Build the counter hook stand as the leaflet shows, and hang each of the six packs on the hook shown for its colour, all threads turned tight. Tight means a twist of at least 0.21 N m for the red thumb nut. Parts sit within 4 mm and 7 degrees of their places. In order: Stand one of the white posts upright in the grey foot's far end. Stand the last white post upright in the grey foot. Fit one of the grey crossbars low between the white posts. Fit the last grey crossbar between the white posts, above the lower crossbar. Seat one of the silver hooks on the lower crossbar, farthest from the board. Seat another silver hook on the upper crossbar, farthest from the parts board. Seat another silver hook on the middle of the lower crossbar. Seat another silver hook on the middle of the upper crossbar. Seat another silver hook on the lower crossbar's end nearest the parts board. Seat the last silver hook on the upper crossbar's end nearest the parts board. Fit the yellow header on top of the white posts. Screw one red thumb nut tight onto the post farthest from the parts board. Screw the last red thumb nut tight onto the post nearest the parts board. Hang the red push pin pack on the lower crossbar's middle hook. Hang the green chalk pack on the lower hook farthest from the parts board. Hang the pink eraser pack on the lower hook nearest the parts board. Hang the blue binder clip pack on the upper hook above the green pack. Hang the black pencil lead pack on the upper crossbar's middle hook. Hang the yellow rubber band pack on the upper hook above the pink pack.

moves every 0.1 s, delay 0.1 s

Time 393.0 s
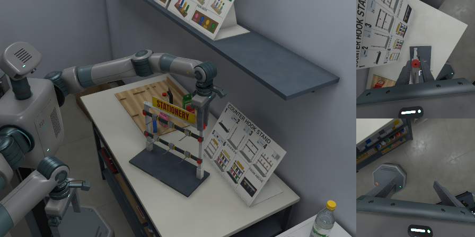C537 R410747432500600500488500401128e351703375 L525729545500600500448500414036e462680599

hold
L498499502500488500500
L498499502500466500500
L499499502500446499500
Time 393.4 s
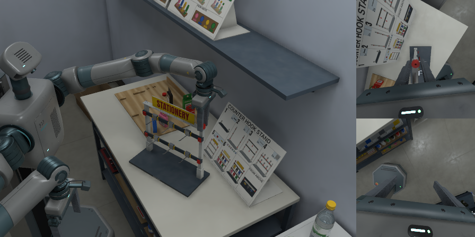C537 R410747432500600500488500401128e351703375 L525729545500600500454500411034e462680599

L499499502500434499500
L499499501499430500500
L498499501499429500500e499495497
L499499501499429500500
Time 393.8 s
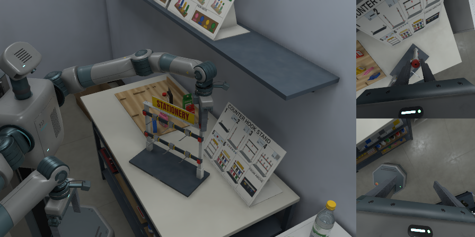C537 R410747432500600500488500401128e351703375 L525729545500600500535500406034e461679599

L499499501500428500500
L498499501500428500500
L498499501500428500500
L499499502500428500500
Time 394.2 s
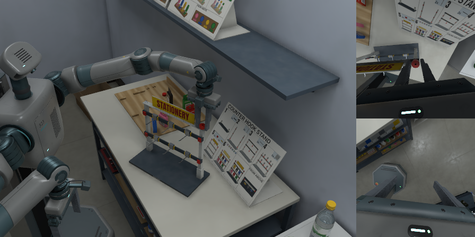C537 R410747432500600500488500401128e351703375 L525729545500600500592500462034e461678599

L499499502500428500500
L499499501500428499500
L499499501500429499500
L498499501500429499500
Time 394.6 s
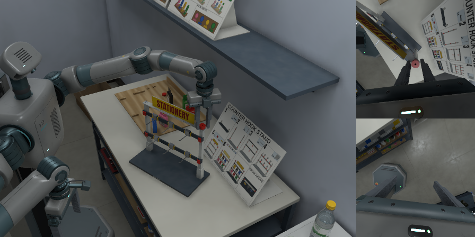C537 R410747432500600500488500401128e351703375 L525729545500600500595500533034e461677599

L498499502499428500500
L498499501499428500500
L499499501499428500500e498494495
L499499501500428500500
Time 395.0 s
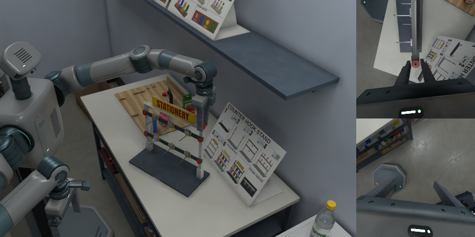C537 R410747432500600500488500401128e351703375 L525729545500600500541500591034e460676599

L499499501500428500500
L498499501500428500500
L499499502500429500500
L499499502500429500500
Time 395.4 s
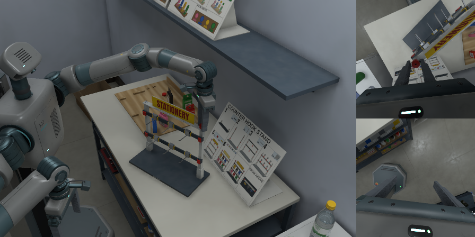C537 R410747432500600500488500401128e351704375 L525729545500600500451500587034e459673599

L499499502500428500500
L498499501500428500500
L498499501500428500500
L498499501500428500500
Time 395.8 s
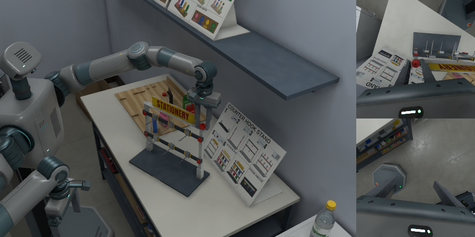C537 R410747432500600500488500401128e352704375 L525729545500600500406500534034e459671598

L499499501500428500500
L499499501500441500500
L499499502500463500500
hold
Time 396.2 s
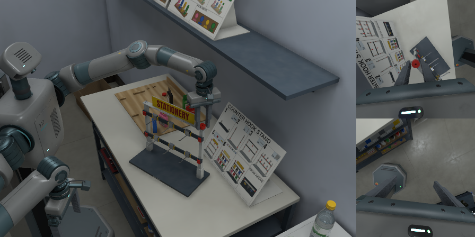C537 R410747432500600500488500401128e352704375 L525729545500600500408500460034e458669598

L498499502500494500500
L498499501500498500480
hold
L499499501
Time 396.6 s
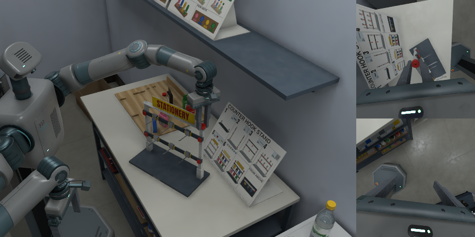C537 R410747432500600500488500401128e352704375 L525729545500600500413500452026e458669597

hold
L499499502500513500500
L499499502500535500500
L499499502500555500500
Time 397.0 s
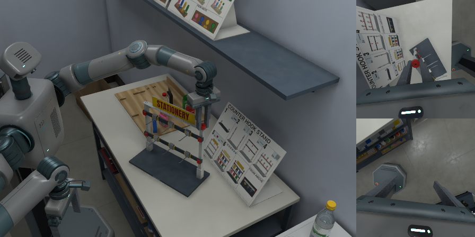C537 R410747432500600500488500401128e351704375 L525729545500600500407500464026e458669597

L499499501500566500500
L498499501500570500500
L498499501500571500500e502506498
L498499501500571500500
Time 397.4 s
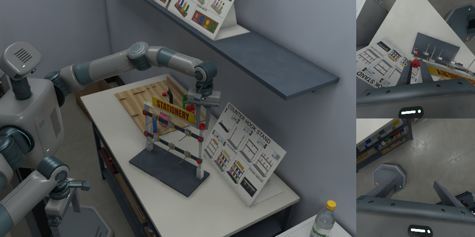C537 R410747432500600500488500401128e351704375 L525729545500600500405500530026e459671598

L498499501500572500500
L499499501500572500500
L499499502500572500500
L499499502500572500500
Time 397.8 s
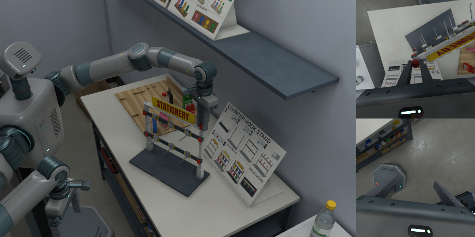C537 R410747432500600500488500401128e351703375 L525729545500600500457500590026e459673599

L498499502500572500500
L498499501500572500500
L498499501500572500500
L499499502500572500500
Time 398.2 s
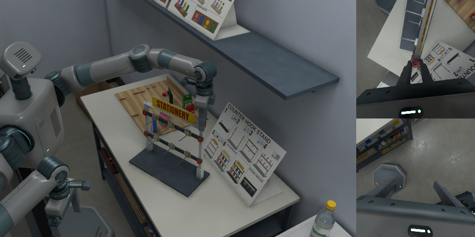C537 R410747432500600500488500401128e351703375 L525729545500600500537500593026e460675599

L499499502500572500500
L499499502500572500500
L498499501500572500500
L498499501500572500500
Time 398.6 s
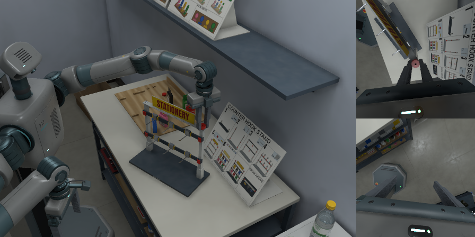C537 R410747432500600500488500401128e351703375 L525729545500600500593500536026e461677600

L499499501500572500500
L499499502500572500500
L499499502500572500500e500502495
L499499502500572499500
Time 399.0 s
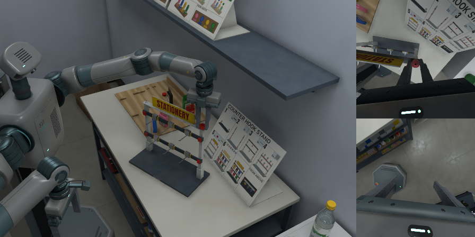C537 R410747432500600500488500401128e351703375 L525729545500600500590500456026e461678599

L499499501500572499500
L499499501500572499500
L499499501500572499500
L499499501500572500500
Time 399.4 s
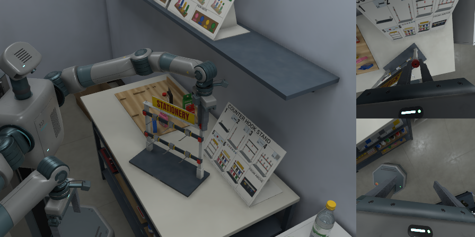C537 R410747432500600500488500401128e351703375 L525729545500600500529500404026e461679599

L499499501500572500500
L499499501500559500500
L498499501500537500500
hold
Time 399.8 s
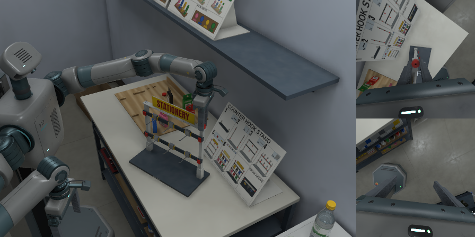C537 R410747432500600500488500401128e351703375 L525729545500600500452500412026e462680599

L498499501500506500500
hold
hold
hold
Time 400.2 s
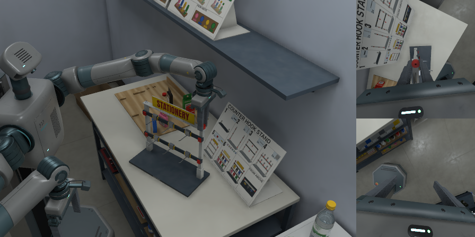C537 R410747432500600500488500401128e351703375 L525729545500600500448500415026e462680599

L499499502500500500510
L499499502500500500508
L499499502500497500500
L499499501500478500500
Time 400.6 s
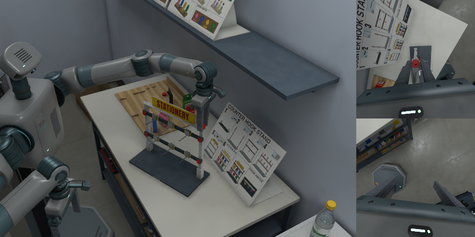C537 R410747432500600500488500401128e351703375 L525729545500600500448500415034e462680599

L498499501499457500500
L498499501499441499500
L498499502500435499500
L499499502500433500500
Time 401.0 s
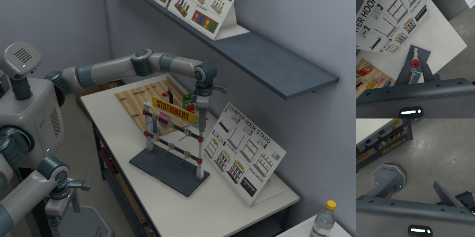C537 R410747432500600500488500401128e351703375 L525729545500600500492500400034e462680599

L499499501500432500500
L499500500499431500500
L499500501499431500500e499495496
L498499502499431500500
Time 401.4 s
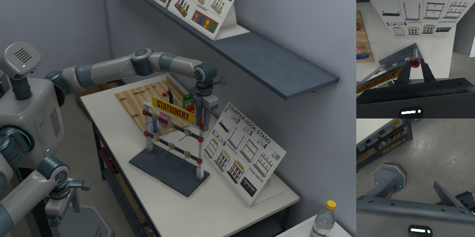C537 R410747432500600500488500401128e351703375 L525729545500600500572500430034e461679599

L498499502500432500500
L498498501500432500500
L499499501500432500500
L499499501500431500500
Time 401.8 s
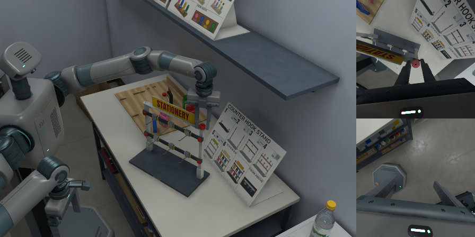C537 R410747432500600500488500401128e351704375 L525729545500600500600500492034e461677599

L499499501500431500500
L499499501500432500500
L499499502500432499500
L499499502500432499500
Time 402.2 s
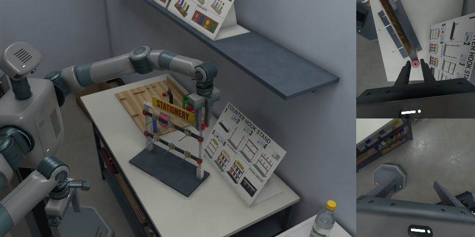C537 R410747432500600500488500401128e352704375 L525729545500600500576500565034e460676599

L498499502500431499500
L498499501499431500500
L498499501499431500500
L499499501500432500500
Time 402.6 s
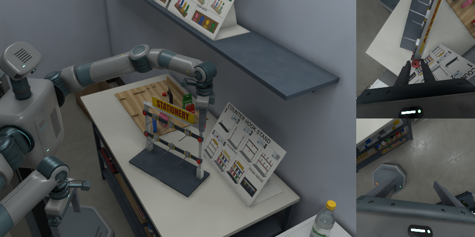C537 R410747432500600500488500401128e352704375 L525729545500600500508500600034e460675599

L499499501500432500500e498494494
L499499501500432500500
L499499502500435500500
L498499502500453500500
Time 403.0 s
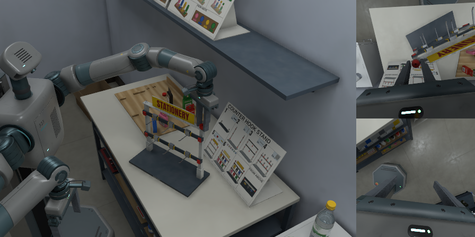C537 R410747432500600500488500401128e351703375 L525729545500600500429500570034e459672599

hold
L498499501500490500500
L499500501500497500466
hold
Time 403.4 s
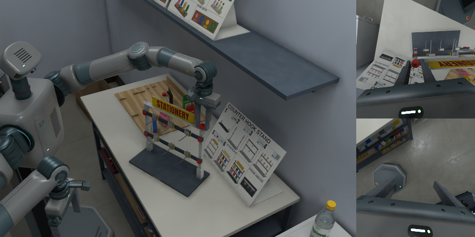C537 R410747432500600500488500401128e351703375 L525729545500600500415500552026e459671598

hold
hold
L499499501500504500500
L499499501500521500500
L499499501500542500500
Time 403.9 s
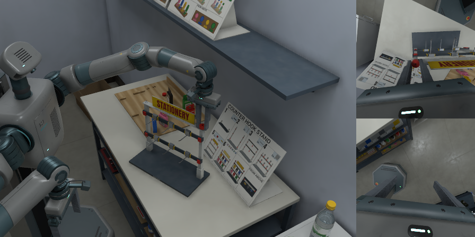C537 R410747432500600500488500401128e351703375 L525729545500600500415500553026e459672598

L498499502500557500500
L498499502499564500500
L498499502500565500500
L499499501500566500500
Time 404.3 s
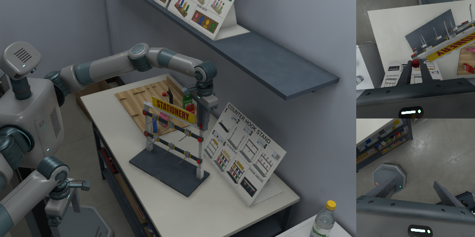C537 R410747432500600500488500401128e351703375 L525729545500600500455500589026e459673599

L499499501500566500500
L498499501500567500500
L498499502500567500500
L498499502500567500500
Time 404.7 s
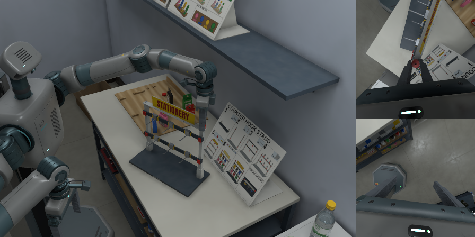C537 R410747432500600500488500401128e351703375 L525729545500600500529500596026e460675599

L499499502500566500500
L499499502500566500500
L499499501500566500500
L499499501500567500500
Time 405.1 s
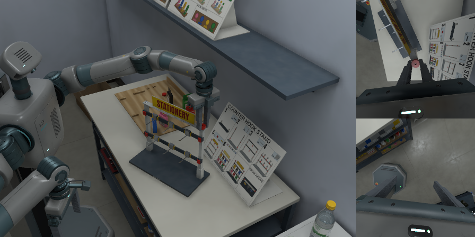C537 R410747432500600500488500401128e351703375 L525729545500600500587500549026e461677599

L499499501500567500500
L499499501500567500500
L498499502500566500500
L498499502500566500500
